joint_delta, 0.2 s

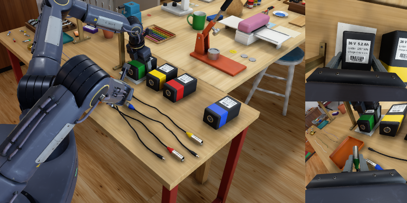R joints -49 68 14 85 76 16 80, 271 401 85, -14 82 -55, 96 -1 -27, 17. L joints 91 39 58 83 120 -54 28, 356 654 39, 16 18 -97, 75 -66 0, 82. Torso joints 416. Camera 419 -531 761, -1 79 -62, 100 3 3

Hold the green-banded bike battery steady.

R515515554495644410405483
